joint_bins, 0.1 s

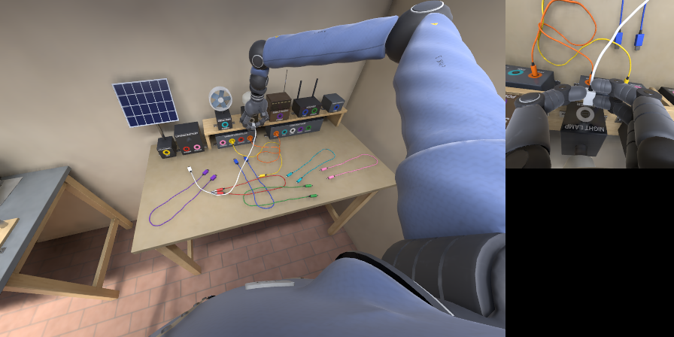R joints 105 37 -112 94 -69 3 52, 875 -231 1013, 17 3 -98, -10 100 1, 8, tips 0 -17 160, 15 11 159, -15 16 161. Torso joints 749. Base. Head -15 49. Camera 133 -27 1562, 63 -17 -76, -26 -97 0

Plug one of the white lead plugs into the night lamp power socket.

128 127 128 125 128 129 126 0 128 128 128 128 128 128 128 128 128 128 128 128 128 128 128
